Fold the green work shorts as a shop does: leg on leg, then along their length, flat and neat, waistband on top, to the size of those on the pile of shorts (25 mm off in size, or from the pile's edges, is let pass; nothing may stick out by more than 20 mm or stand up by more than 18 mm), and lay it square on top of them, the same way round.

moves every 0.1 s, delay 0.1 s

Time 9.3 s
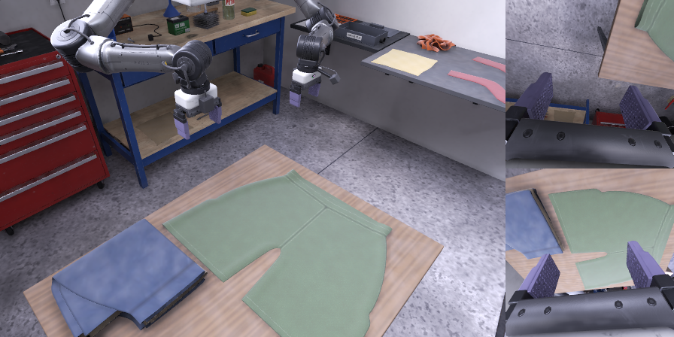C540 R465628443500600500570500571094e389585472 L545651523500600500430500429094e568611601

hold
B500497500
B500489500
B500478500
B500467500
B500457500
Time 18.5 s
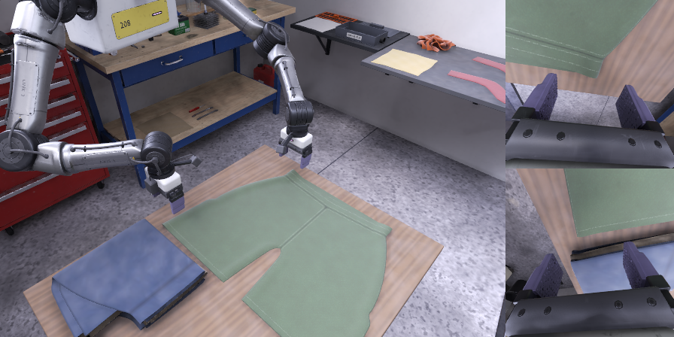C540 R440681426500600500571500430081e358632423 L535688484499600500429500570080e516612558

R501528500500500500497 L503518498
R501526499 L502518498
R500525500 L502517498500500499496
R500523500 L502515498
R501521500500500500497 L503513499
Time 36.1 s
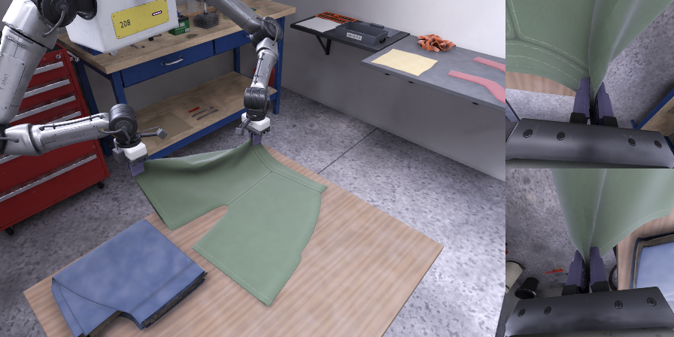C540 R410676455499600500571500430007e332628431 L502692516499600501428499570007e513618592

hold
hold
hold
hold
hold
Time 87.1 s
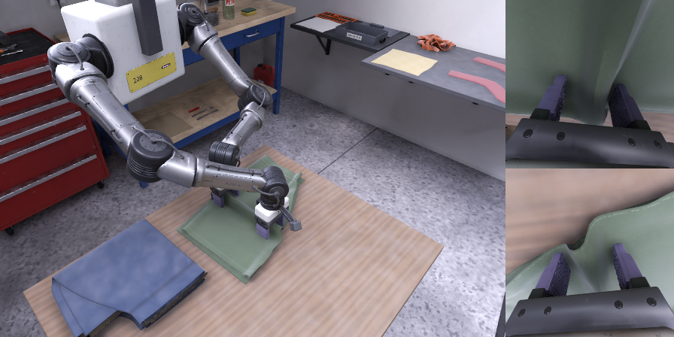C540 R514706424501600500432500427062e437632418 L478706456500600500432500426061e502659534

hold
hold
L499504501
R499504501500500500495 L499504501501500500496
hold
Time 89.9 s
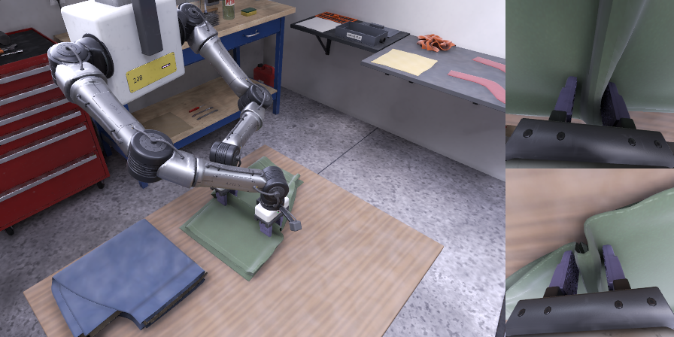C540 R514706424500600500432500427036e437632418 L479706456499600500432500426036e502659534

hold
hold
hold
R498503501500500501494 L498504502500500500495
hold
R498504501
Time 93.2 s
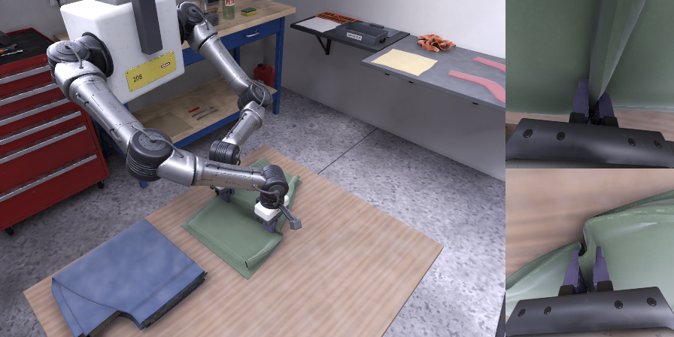C540 R513704424500600500432500426012e437629418 L478704456500600500432500426008e501656534

R501473499500500500494e500476499 L500473500e502477500
R501474499499500500494e500477499 L501475500e501478500
R500478499e500479500 L500478500e500479500
R500481500500500500500e500480501 L499481500e500480500
R500481500e500480500 L499480500e500480500
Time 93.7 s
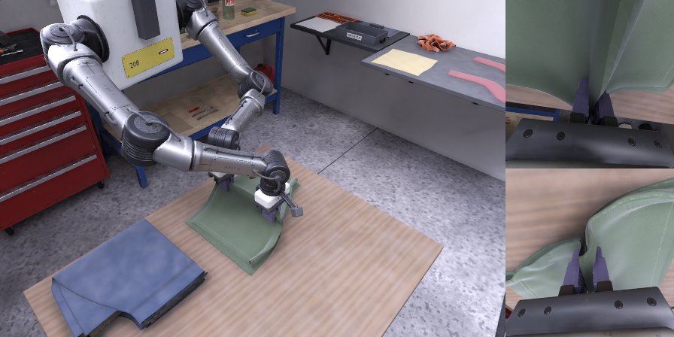C540 R513691424500600499432500426012e437617417 L478691456500600500432500426008e502644534

R500481499e500480500 L500481500e500480500
R500484500e501482502 L500485500e499481501
R500492500e501489503 L500492500e498488501
hold
hold
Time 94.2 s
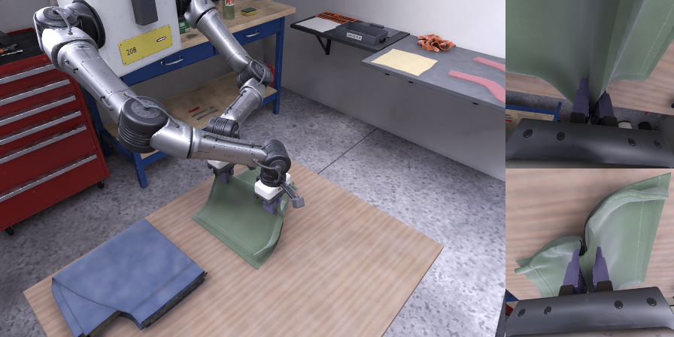C540 R513685424500600500432500426012e437610418 L478685456500600500432500426008e501637534

hold
hold
hold
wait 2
R501496500 L500497500
R501490500e500490500 L500490500e501490500
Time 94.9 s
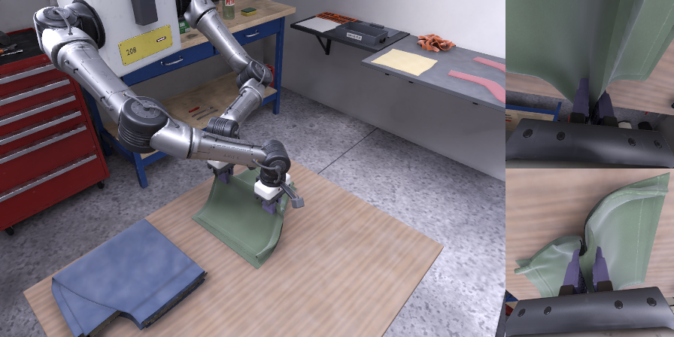C540 R513685424500600500432500426012e437610418 L478685456500600500432500426008e501637534

R500482499e500482500 L500482500e501482500
R501475499e500477499 L501475499e501477500
R500475499e499478499 L500475500e501478500
R500476500e500478499 L500476500e501478500
R500480500e500479500 L500479500e500480500
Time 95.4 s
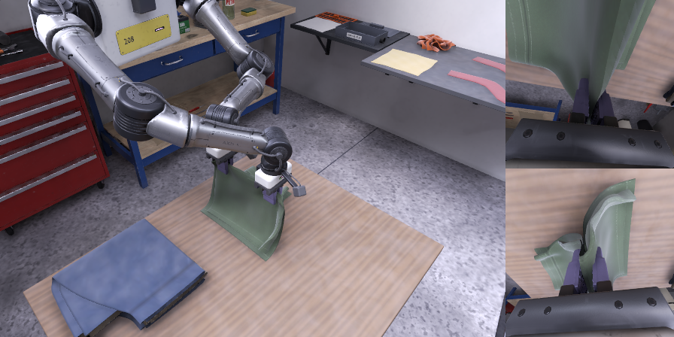C540 R513674424500600499432500426011e437601417 L478674456500600500432500426008e502628534

R500481500e501480501 L500481500e500481500
R500481500e500481501 L499481500e500481500
R500480500e500481500 L499481500e500480500
R500480500e500480500 L500480500e500480500
R500484499e501481502 L500483500e499481501
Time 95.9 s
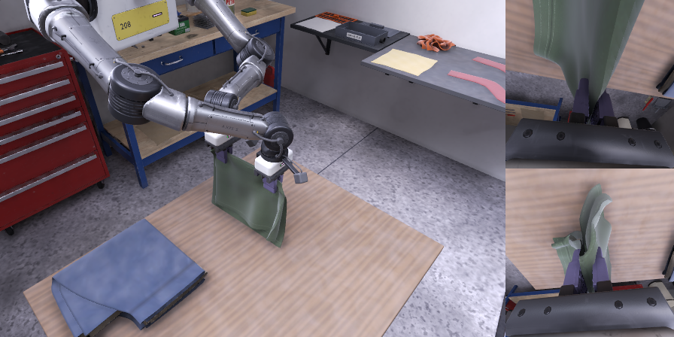C540 R513663424500600500432500426011e437590417 L478663456500600500432500426008e502618534

R501491499e501488503 L500491500e498487501
R500498500
hold
R500499500
hold
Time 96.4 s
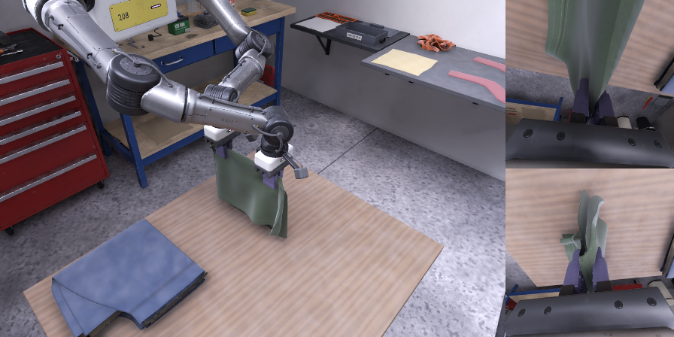C540 R513660424500600500432500426011e437585418 L478660456500600500432500426008e501612534

hold
hold
hold
hold
hold
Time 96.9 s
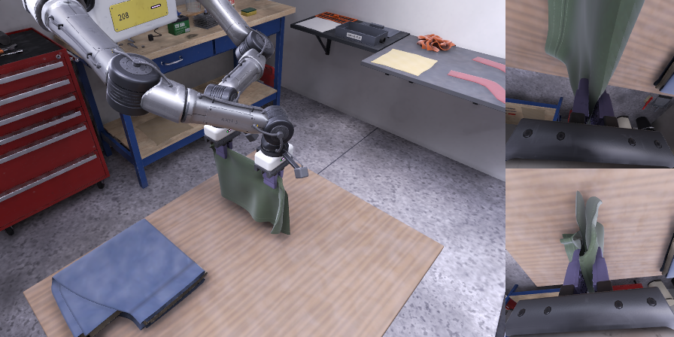C540 R513660424500600500432500426011e437585418 L478660456500600500432500426008e501612534

hold
hold
hold
L500499500
R500498500 L500498500
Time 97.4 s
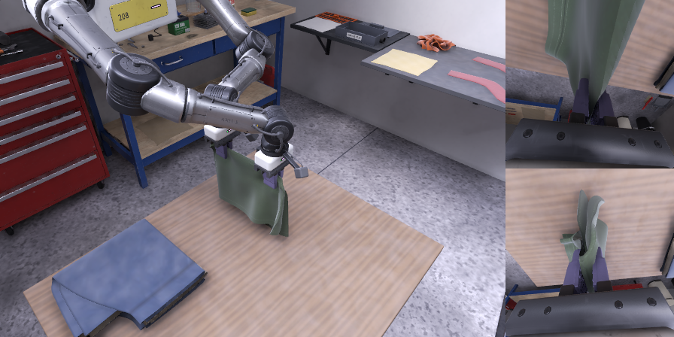C540 R513660424500600500432500426011e437585418 L478660456500600500432500426008e501612534

R500496500 L500496500
R501495499 L500495500
R501494499 L500494500
R500493500 L500493500
R500491500 L500491500
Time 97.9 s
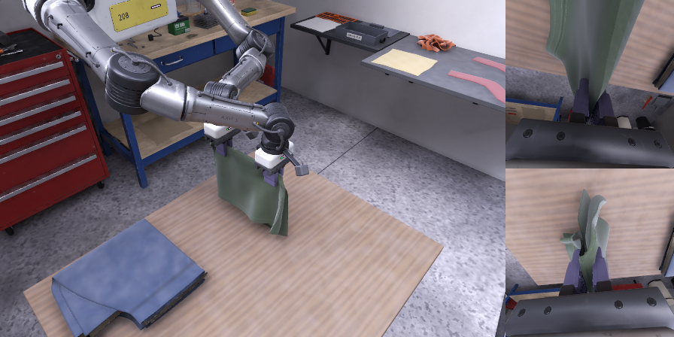C540 R513658424500600500432500426011e437584417 L478658456500600500432500426008e502611534

R500490499 L500490500
R500489499 L500489500
R500488499501501500500 L500488500
R500487499 L501487500500501500500
R500487498500501500500 L502487500
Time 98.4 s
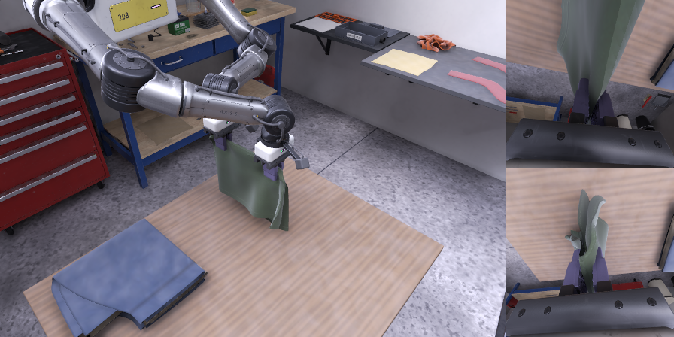C540 R513652424500600500432500427011e436581415 L478652456500600500432500427008e503610534

R500486498500502500500 L502487501500502500500
R500486497500503500500 L503486501500503500500
R500486495500504500500 L504486500500504500500
R500486494500505500500 L504486500500505500500
R500487494500505500500 L505487500500506500500
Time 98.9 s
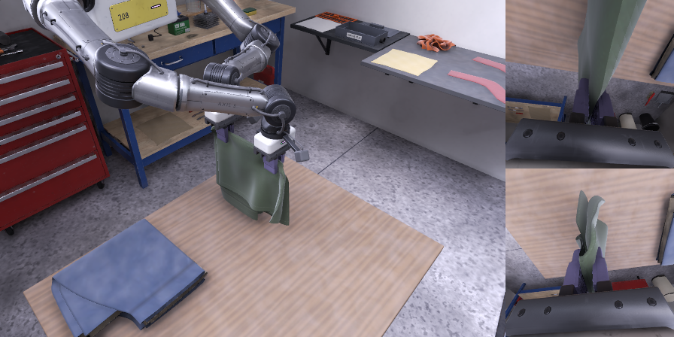C540 R513645422500600500428500430011e435578413 L480645456500600500428500430008e505607534

R500488494500506500500 L506487500500506500500
R499488493500507500500 L507488500500507501500
R498488492500508500500 L508488500500507501500
R498489491500508500500e498490495 L509490500500508500500
R499491491500508500500e498491496 L510491500500509500500
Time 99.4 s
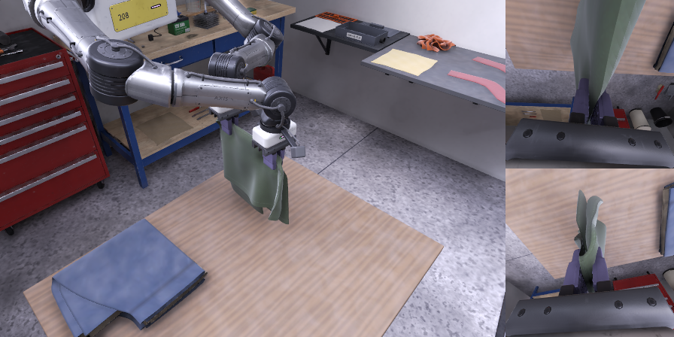C540 R512639418500600500420501440011e433575410 L484639456500600500421499439008e508603534

R499492491499509500500 L511492499500509500500
R498493491500510501500 L511493499500510500500
R497495490500510500500 L511495499500511500500
R497497489500511500500 L513496499500511499500
R497498490500511500500 L513497498500511499500
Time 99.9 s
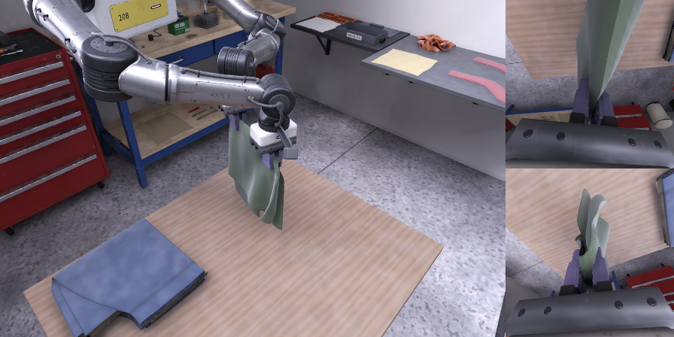C540 R511635413500600500410500457011e431572408 L490635456500600500410500457008e512598534

R497498491500512499500 L514499498501511499500
R496499490500512498500 L515500497501512499500
R495500490501512498500 L515499497501512498500
R496500490501512498500 L515499496500512498500
R496500491500513498500 L516500496500513498500e505489498
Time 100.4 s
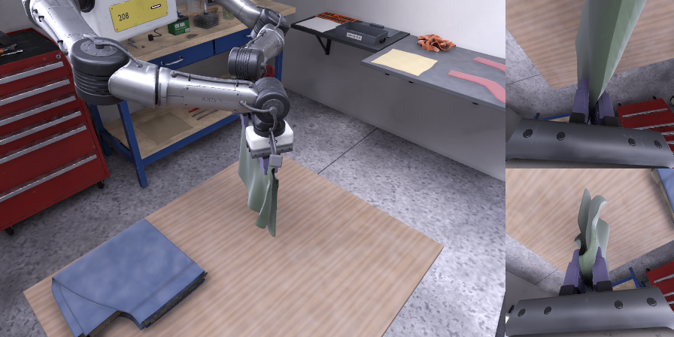C540 R509635408503600501403503475011e428572406 L497635454502600501403503475008e514595534

R496499491500513498500 L516500496501513497500
R496499492500512498500 L516499495501513497500
R495499492500513497500 L516499494500513497500
R495500492500513496500 L517499494500513497500
R495500493500513496500 L516500493500513496500
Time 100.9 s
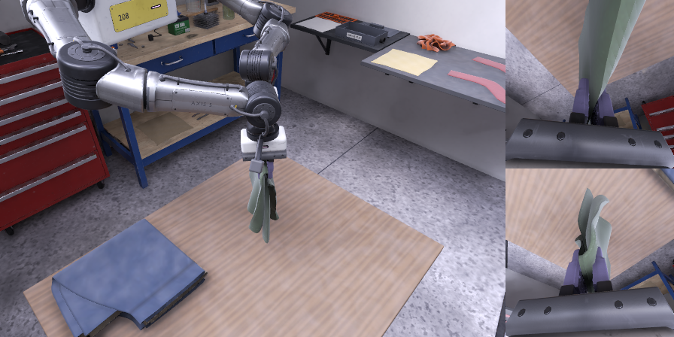C540 R507635404508600500400508499011e423573403 L506635452507600500400507498008e515590532

R495500494500513497500 L516499493500513496500
R495499494500513497500e490496494 L516499492499513496500
R496499495499512496500 L516499492499513496500
R496499495499512496500 L515500492499512496500
R496500496499512496500 L515499491499512496500
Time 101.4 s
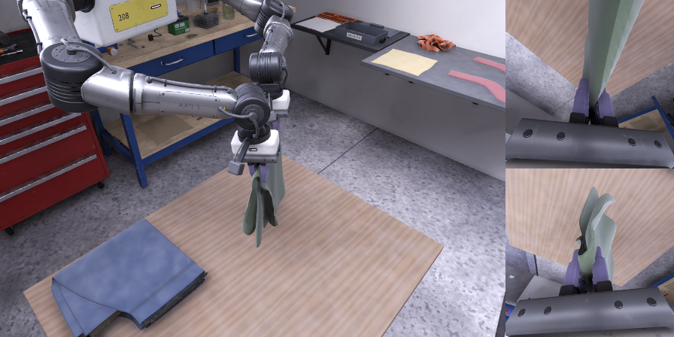C540 R504635401514599497404515522011e418572400 L515635447514599497403514522008e516586531

R496500496499512496500 L515499491499512495500
R496500497498511496500 L514499491499512495500
R496500498498510497500 L513500491498511496500
R497500498499510497500 L513500491498510496500
R498500498499510497500 L512499491498510496500
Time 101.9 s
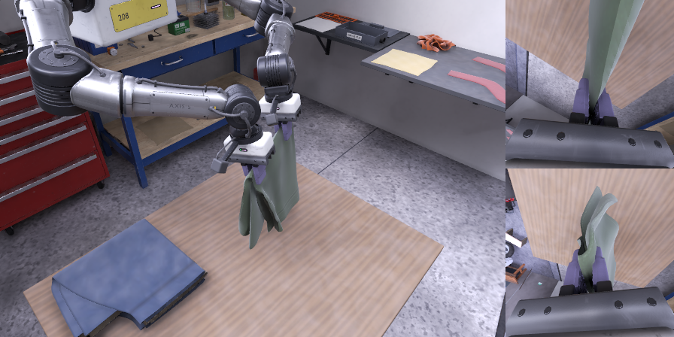C540 R502635400520597490413523543011e413573397 L523635442520597490412522542008e515584528

R497500498498510497500 L511499492498510497500
R497499499498509497500 L511499492498509497500
R498499499498508497500 L510499492498508496500
R498499499498507497500 L509499492498508496500
R498500499498507498500 L508500493498507497500
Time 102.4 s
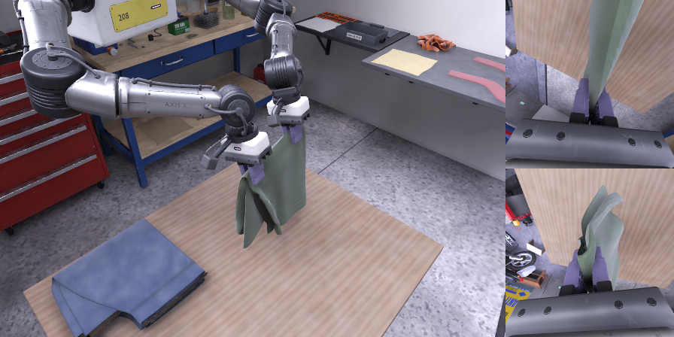C540 R501635399524596484421528554011e411573396 L528635438523596484421528554008e515583527

R499500499498507498500 L507500494498506498500
R499500500498506498500 L506500495499506498500
R499499500499505498500 L505499495499505498500
R499499499499504499500 L505500496499504498500
R499499499499503499500 L504500497499503499500
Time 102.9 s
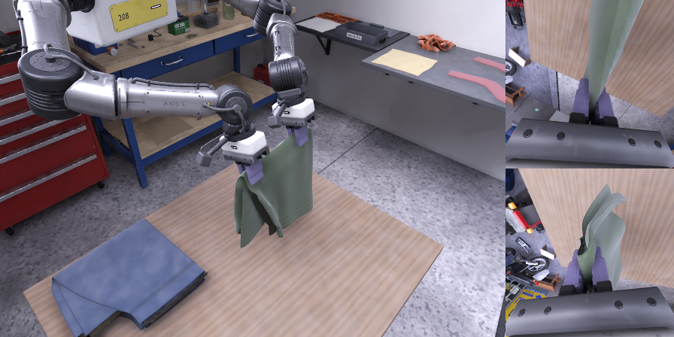C540 R500635399525594479429533562011e410574396 L531635435525595479428532561008e514582526

R500500500499502499500 L503500498499503499500
L502500499
R500500500500501500500 L502500499
hold
hold
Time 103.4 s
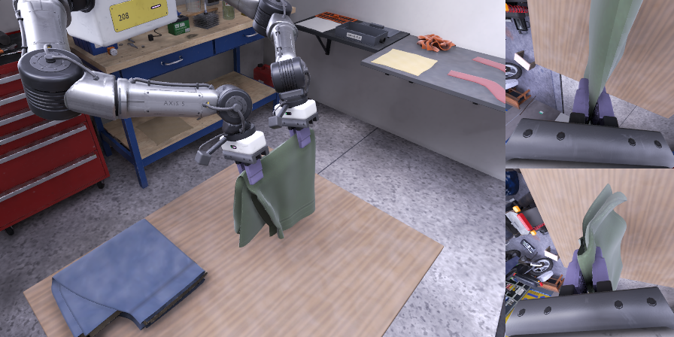C540 R500635399525594477431534564011e410574396 L532635434525594477430534563008e514582526

hold
hold
hold
hold
hold
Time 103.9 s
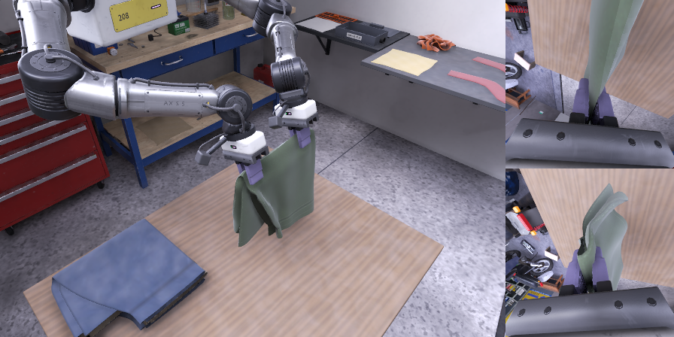C540 R500635399525594477431534564011e410574396 L532635434525594477430534563008e514582526

hold
hold
hold
hold
hold
hold
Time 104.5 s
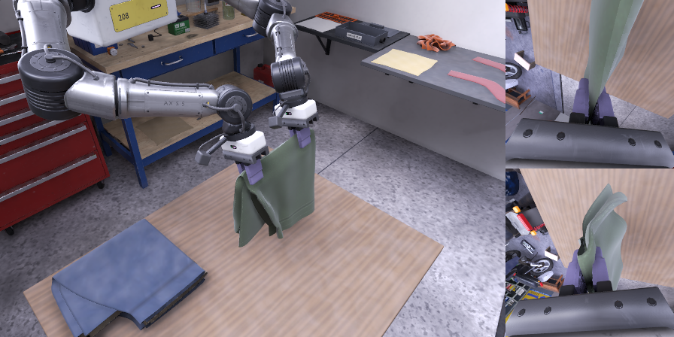C540 R500635399525594477431534564011e410574396 L532635434525594477430534563008e514582526

hold
B499498500
B498491500
B497481500
L499499498 B495470500
B493461499
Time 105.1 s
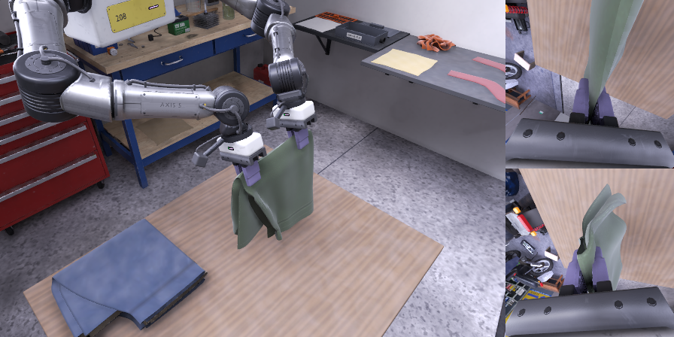C540 R498635397525594477431534564011e407574393 L530635432525594477430534563008e511582523

B491452500
B490445500
B490440500
B489436499
B488433500
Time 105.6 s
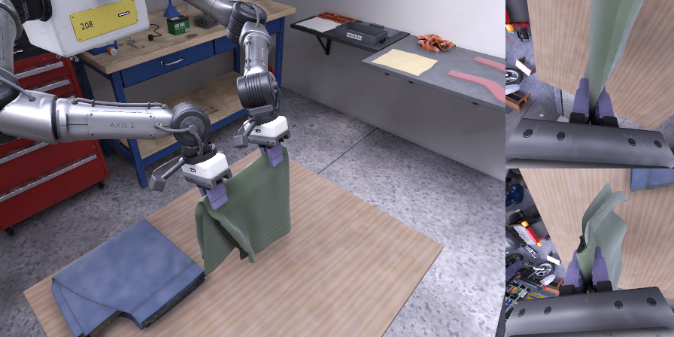C540 R479635378525594477431534564011e388574374 L511635412525594477430534563008e493582504

B488432500
B488433500
B489435500
B490439500
B490444499
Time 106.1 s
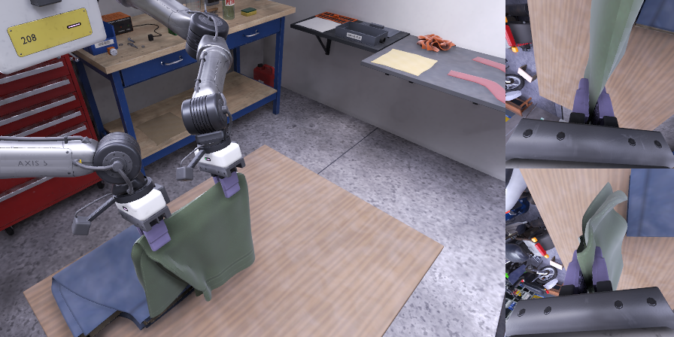C540 R453635351525594477431534564011e362574348 L485635386525594477430534563008e467582478

B491451499
B493459500
B494468500
B496477500
B498487500
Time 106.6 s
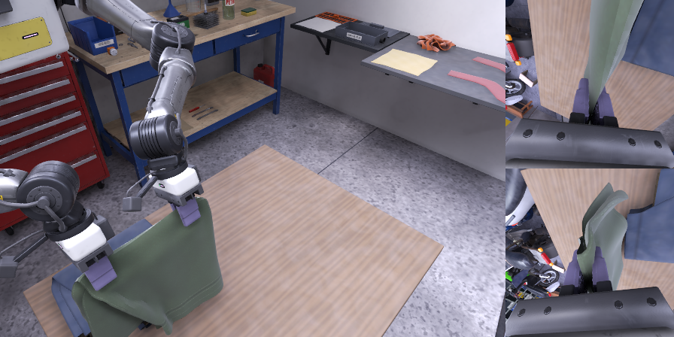C540 R435635333525594477431534564011e344574330 L467635368525594477431534563008e449582460

hold
hold
hold
hold
hold
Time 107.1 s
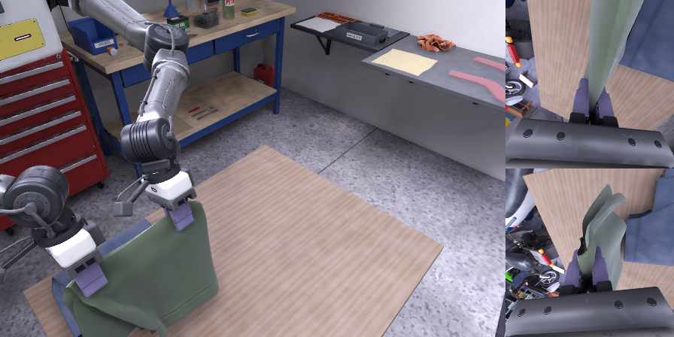C540 R433635331525594477431534564011e342574328 L465635366525594477430534563008e447582458

hold
hold
L500500500500500500500
R500500500
hold
hold
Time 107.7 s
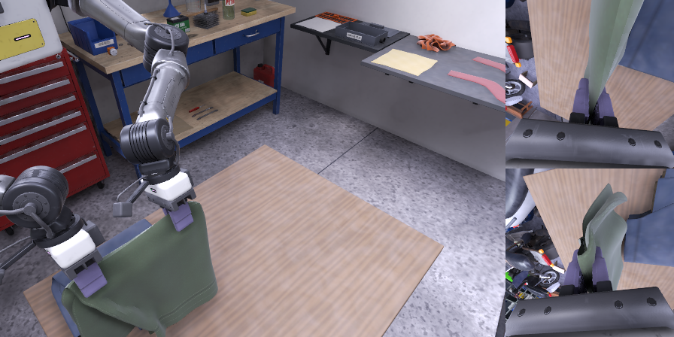C540 R432635331525594477431534564011e342574328 L464635366525594477430534563008e447582457

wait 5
R500503500 L501502500500500499500
R500507500499500499500 L501505500499500498500
R500509500498499499500 L500508501
R499509501498499499500 L499509502499501498500
R500508501499500498500 L499509502499500498500
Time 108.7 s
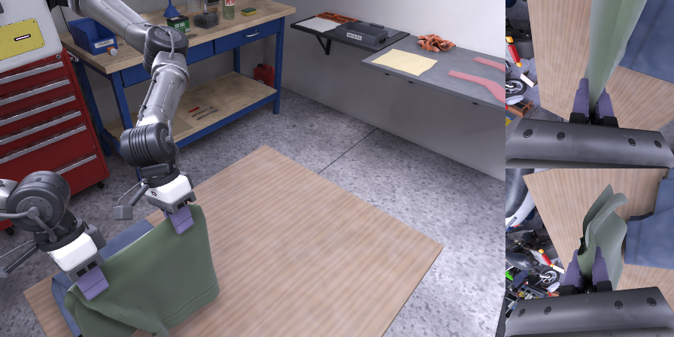C540 R432638331526593476431536563011e342576328 L464638366526594476431535563008e447584458

R499509501499500498500 L499509502498500498500
R499509501498500498500 L499509502498500498500
R498509502498500498500 L499509502498500498500
R498509502498500498500 L498509502498500498500
R498509502498500498500 L498509503498500498500
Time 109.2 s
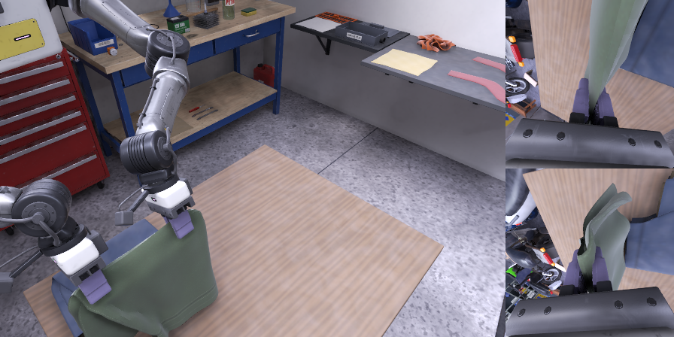C540 R432643332530592473432540562011e341578329 L464643367529592473432540561008e447587460

R496509503498500498500 L497509504498500497500
R495509504498500498500 L495509505498500497500
R493509505498500498500 L494508506498501497500
R493508506497500497500 L494508507498501497500
R492508508497500497500 L493508508497500497500
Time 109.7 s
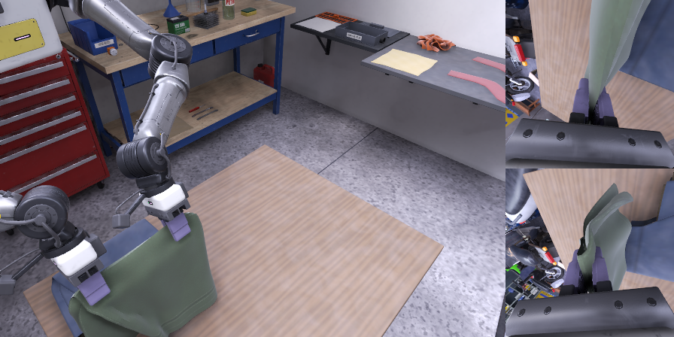C540 R429648335534589469434546559011e338582329 L461648370534589469434546560008e447591464

R491509509497500497500 L491509509497500497500
R490508510497500497500 L490508510497500497500
R489508510497500497500 L490508510497500496500
R489509510497500497500 L490509510497500496500
R489509510497500496500 L490509510497500496500
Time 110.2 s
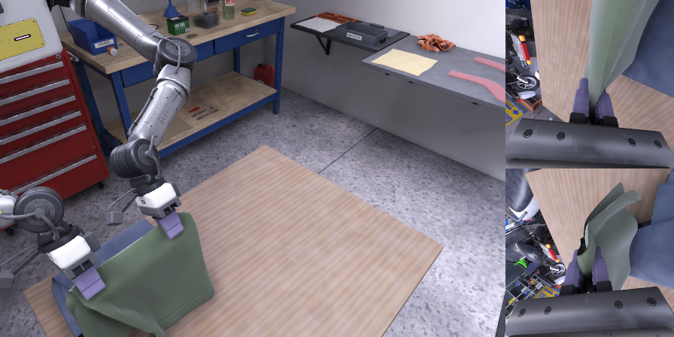C540 R424652340539585465436552557011e335585329 L456653375539585465437552557008e448595469

R490509509497500496500e494506500 L490509510497500496500
R490509509497500497500 L490509510497500497500e501506509
R490510509497500497500 L491509509497500497500
R490510509497500497500 L491509509497500496500
R490510509497500496500 L490511510497500496500
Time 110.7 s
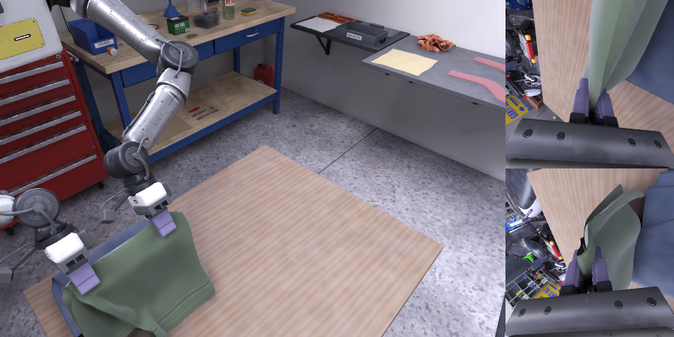C540 R419658345544581461440559554011e331589329 L451657380544581461440559554008e449599474

R490510509496500496500 L490510509496500496500
R490510509496500496500 L491510509496500496500
R490509509497500496500 L491510509497500496500
R490509508497501497500 L490509509497500496500
R490510508497500497500 L490509509496500496500
